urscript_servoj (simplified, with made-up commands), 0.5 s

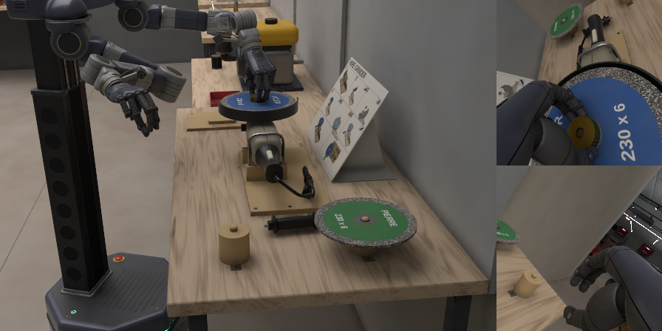R joints -22 60 89 129 -2 -76 -64, 418 -476 250, 47 -32 -82, 67 -48 57, 26, tips 15 26 124, 24 68 125, 7 68 125, -10 40 66, -21 39 59. L joints 21 82 -78 77 76 -63 6, 572 -13 203, 0 1 -100, -66 75 0, 39, tips 16 -19 124, 24 -71 125, 6 -73 125, -10 -43 56, -22 -42 51. Torso joints 620. Base. Camera 1011 -1743 738, -24 89 -39, 97 25 -2
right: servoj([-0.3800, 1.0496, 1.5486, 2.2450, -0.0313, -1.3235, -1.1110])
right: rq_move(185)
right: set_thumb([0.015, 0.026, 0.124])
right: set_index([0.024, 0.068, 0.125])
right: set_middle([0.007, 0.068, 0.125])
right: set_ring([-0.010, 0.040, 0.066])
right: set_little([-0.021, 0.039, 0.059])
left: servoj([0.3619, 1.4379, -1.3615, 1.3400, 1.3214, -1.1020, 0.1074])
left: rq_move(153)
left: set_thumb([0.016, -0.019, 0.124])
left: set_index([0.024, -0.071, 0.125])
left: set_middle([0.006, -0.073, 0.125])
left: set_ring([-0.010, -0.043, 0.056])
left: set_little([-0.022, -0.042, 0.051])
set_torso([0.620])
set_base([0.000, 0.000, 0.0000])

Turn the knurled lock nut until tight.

right: servoj([-0.3827, 1.0497, 1.5486, 2.2435, -0.0331, -1.3197, -1.1104])
right: rq_move(186)
right: set_thumb([0.016, 0.026, 0.124])
right: set_middle([0.006, 0.067, 0.125])
left: servoj([0.3422, 1.4079, -1.2955, 1.2248, 1.4890, -1.1454, -0.2900])
left: rq_move(196)
left: set_thumb([0.007, -0.047, 0.115])
left: set_index([0.023, -0.059, 0.122])
left: set_middle([0.007, -0.060, 0.121])
left: set_ring([-0.010, -0.043, 0.055])
left: set_little([-0.022, -0.042, 0.050])
set_base([0.000, 0.000, -0.0003])
